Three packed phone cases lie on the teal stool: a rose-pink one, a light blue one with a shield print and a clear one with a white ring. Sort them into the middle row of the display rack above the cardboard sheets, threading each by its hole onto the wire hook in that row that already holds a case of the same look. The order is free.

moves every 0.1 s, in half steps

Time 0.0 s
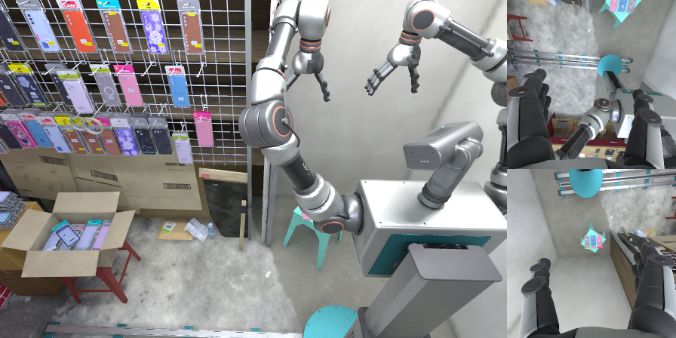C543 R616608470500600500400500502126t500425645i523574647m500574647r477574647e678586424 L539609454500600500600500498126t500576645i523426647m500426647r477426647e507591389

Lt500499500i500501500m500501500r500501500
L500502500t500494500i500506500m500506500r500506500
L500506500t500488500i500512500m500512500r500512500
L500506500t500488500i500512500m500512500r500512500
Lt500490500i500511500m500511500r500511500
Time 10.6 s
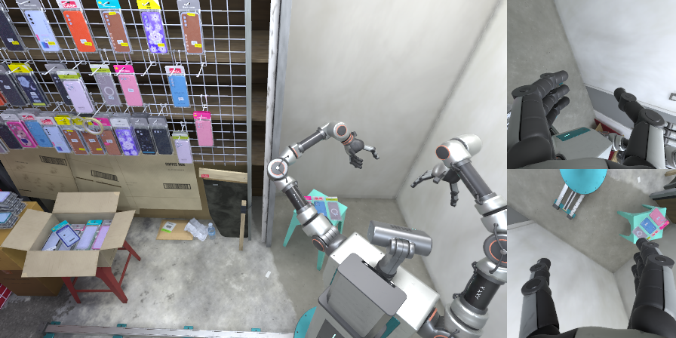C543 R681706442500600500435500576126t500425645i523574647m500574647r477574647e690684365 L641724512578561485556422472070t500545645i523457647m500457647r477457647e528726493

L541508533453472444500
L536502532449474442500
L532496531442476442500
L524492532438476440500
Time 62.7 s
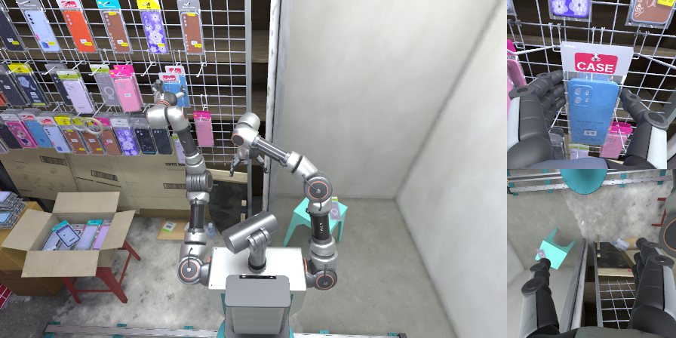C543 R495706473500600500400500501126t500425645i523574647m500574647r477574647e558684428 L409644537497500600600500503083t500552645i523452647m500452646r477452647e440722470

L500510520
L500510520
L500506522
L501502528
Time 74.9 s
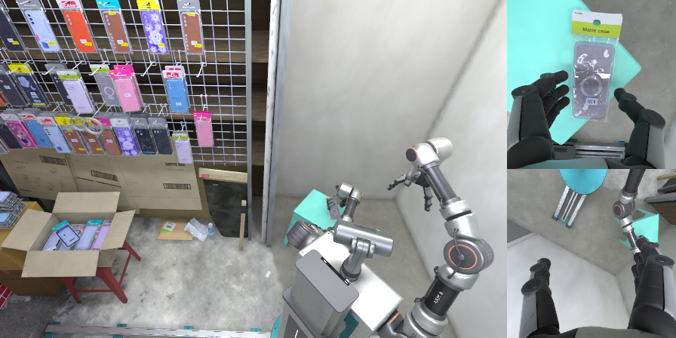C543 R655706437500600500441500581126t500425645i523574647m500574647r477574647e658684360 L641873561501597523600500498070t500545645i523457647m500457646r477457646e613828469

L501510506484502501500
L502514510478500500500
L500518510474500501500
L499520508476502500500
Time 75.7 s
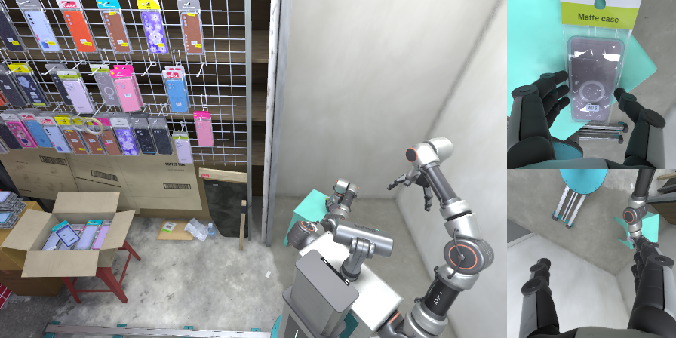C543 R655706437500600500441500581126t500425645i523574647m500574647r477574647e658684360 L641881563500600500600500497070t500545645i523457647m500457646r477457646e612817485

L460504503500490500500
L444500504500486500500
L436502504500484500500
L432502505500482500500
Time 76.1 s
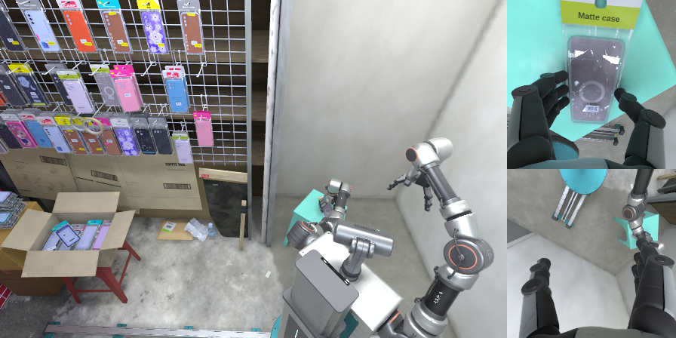C543 R655706437500600500441500581126t500425645i523574647m500574647r477574647e658684360 L628881564500600501600499509070t500545645i523457647m500457646r477457646e608823483

L430500505500482500500
L430500505498482502500
L430500505498482502500t500499500
L430500507500482500500
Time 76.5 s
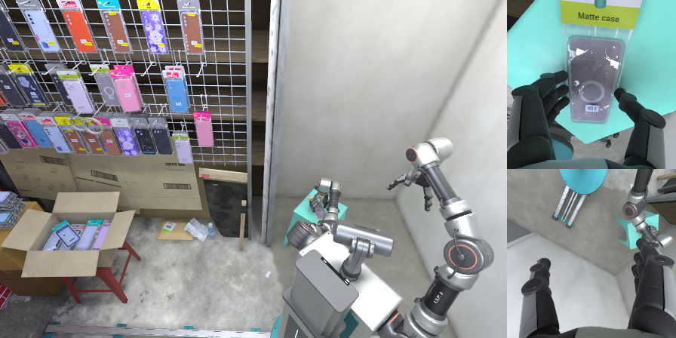C543 R655706437500600500441500581126t500425645i523574647m500574647r477574647e658684360 L612881565500600500597500523070t500545645i523457647m500457646r477457646e604828482

L432500505500484500500
L432502505500484502500
L432500505500482502500
L430500505498482500500
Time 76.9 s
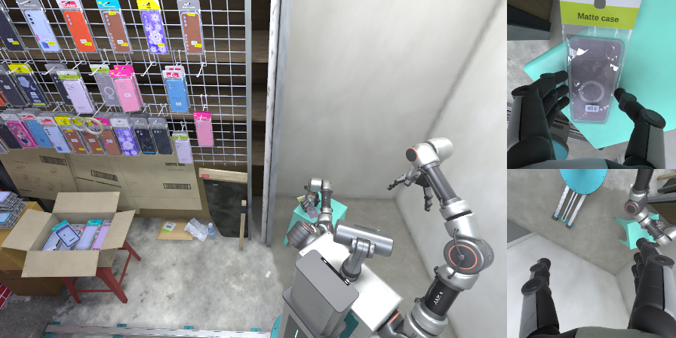C543 R655706437500600500441500581126t500425645i523574647m500574647r477574647e658684360 L597881566500600501594500535070t500545645i523457647m500457646r477457646e599831482

L430500505498482500500
L432500507500482500500
L434500506500482500500
L444502504500486502500
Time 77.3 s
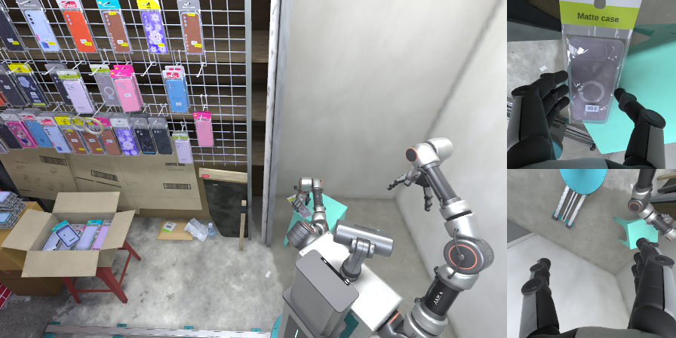C543 R655706437500600500441500581126t500425645i523574647m500574647r477574647e658684360 L582881567500600500588500548070t500545645i523457647m500457646r477457646e594833485

L458500502500490502500
L478500500
hold
hold
L502494500
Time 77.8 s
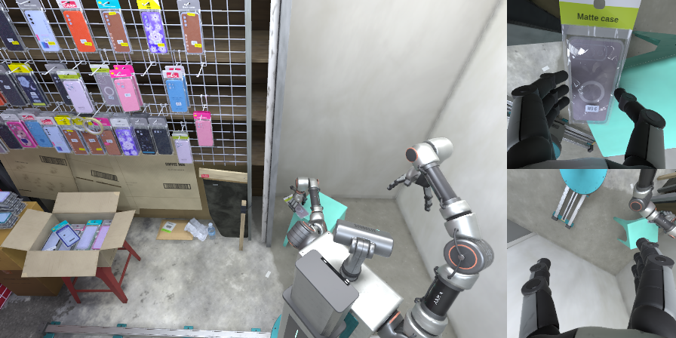C543 R655706437500600500441500581126t500425645i523574647m500574647r477574647e658684360 L578881568500600500586500550070t500545645i523457647m500457646r477457646e591833485

L500490502t500503500i500497500m500497500r500497500
L496490509t500508500i500491500m500491500r500491500
L490494520t500514500i500486500m500486500r500486500
L483498532
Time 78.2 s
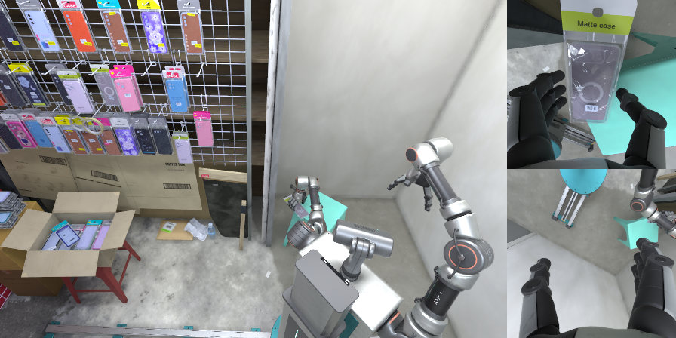C543 R655706437500600500441500581126t500425645i523574647m500574647r477574647e658684360 L577880570500600500587500550083t500551645i523450647m500450647r477450647e591832487

L479500539
L478504537
L482508532
L490514522499500504500
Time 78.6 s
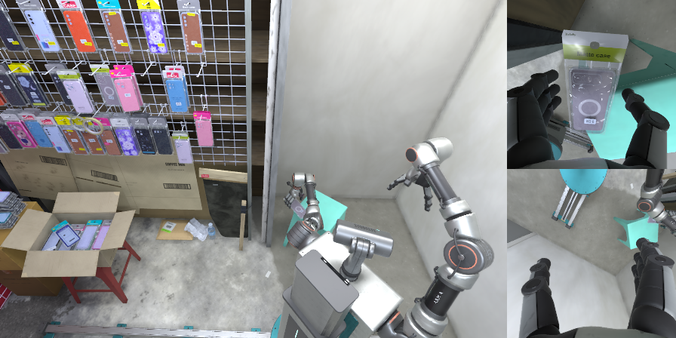C543 R655706437500600500441500581126t500425645i523574647m500574647r477574647e658684360 L573880577500600500587500550097t500558645i523443647m500443647r477443647e586828495

L494520513496500509500
L497520507
L498514502
L500508500
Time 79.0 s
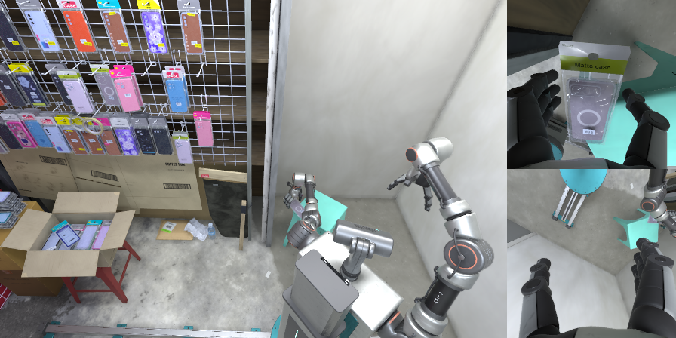C543 R655706437500600500441500581126t500425645i523574647m500574647r477574647e658684360 L572884579496600497586505550098t500559645i523443647m500443647r477443647e584826497

hold
hold
Lt500495500i500503500m500503500r500503500
Lt500493500i500505500m500505500r500505500
Lm500505500r500505500
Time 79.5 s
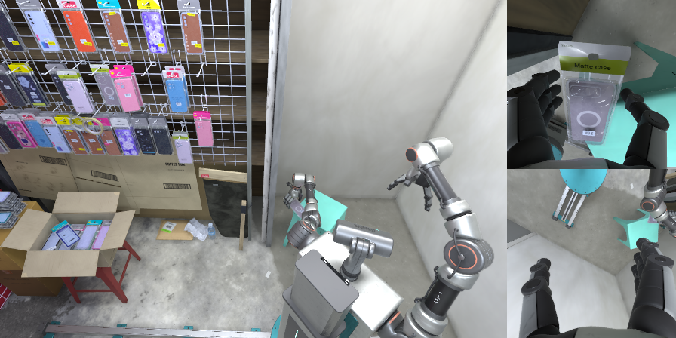C543 R655706437500600500441500581126t500425645i523574647m500574647r477574647e658684360 L572885579496600498586505550091t500554645i523446647m500446647r477446647e584826497

Lt500497500i500505500m500505500r500505500
Li500505500m500505500r500505500
Lt500499500i500505500m500505500r500505500
Lt500503500i500505500m500505500r500505500
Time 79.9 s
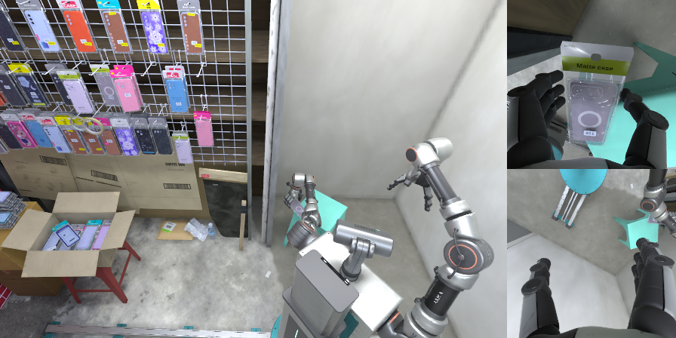C543 R655706437500600500441500581126t500425645i523574647m500574647r477574647e658684360 L572885579496600498586505550086t500554645i523450647m500450646r477450646e584826497

Lt500501500i500501500m500501500r500501500
Lt500494500i500501500m500502500r500502500
Lt500487500i500503500m500503500r500503500
Lt500484500i500507500m500505500r500505500
Lm500506500r500506500
Lt500485500i500510500m500509500r500509500
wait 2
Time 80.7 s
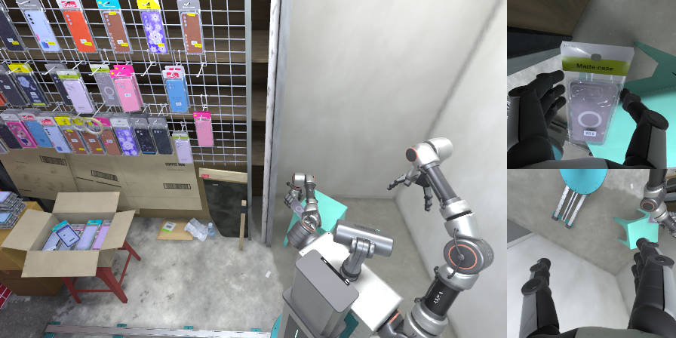C543 R655706437500600500441500581126t500425645i523574647m500574647r477574647e658684360 L572885579496600498586505550083t500552645i523452647m500452646r477452646e584826497

L502478498
L505452495502500500500
L514428487506502499500e521508484
L522412478510504498500
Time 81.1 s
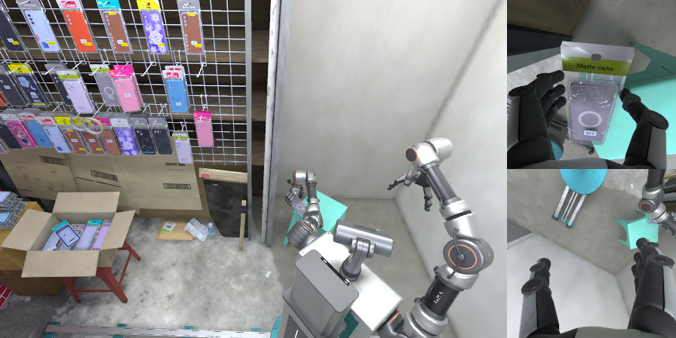C543 R655706437500600500441500581126t500425645i523574647m500574647r477574647e658684360 L573875578496600500587503550083t500552645i523452647m500452646r477452646e587827495

L530406474514510499500
L534404475518514501500
L538402477523518502500e548500465
L540402476527520501500e568484463
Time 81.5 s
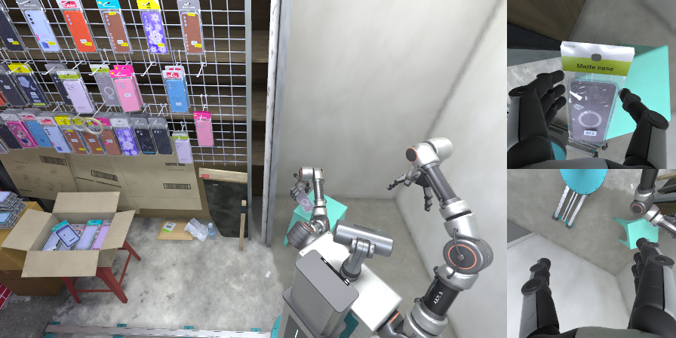C543 R655706437500600500441500581126t500425645i523574647m500574647r477574647e657684360 L580854573497599516591497541083t500552645i523452647m500452646r477452646e596829488

L541402478527520503500e583466462
L541404478527520505500e586456462
L539404479527520505500e573460464
L539404479527520503500e549474469
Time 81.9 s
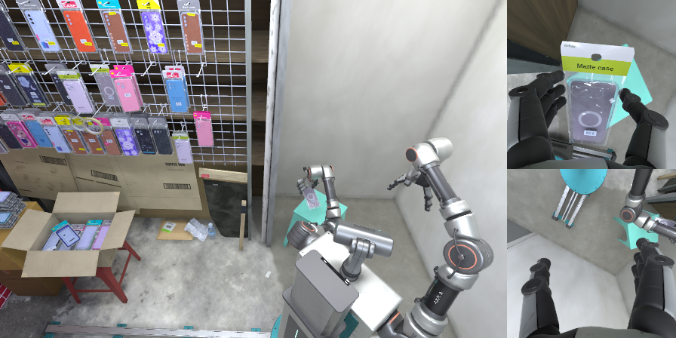C543 R655706437500600500441500581126t500425645i523574647m500574647r477574647e657684360 L589832568499593537597491525083t500552645i523452647m500452646r477452646e614821479

L539404481527520503500
L539404481527520505500
L539404479527520503500
L539404479527520501500
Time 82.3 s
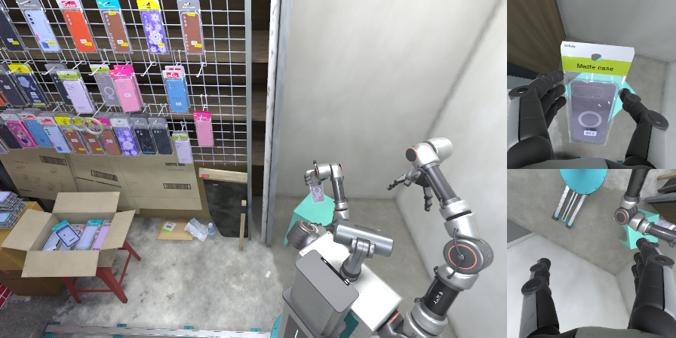C543 R655706437500600500441500581126t500425645i523574647m500574647r477574647e658684360 L598811564504583556599491507083t500552645i523452647m500452646r477452646e620817474

L537404479527520501500
L536406477525520502500e519480492
L536406475525518502500e516478497
L536406475524518500500
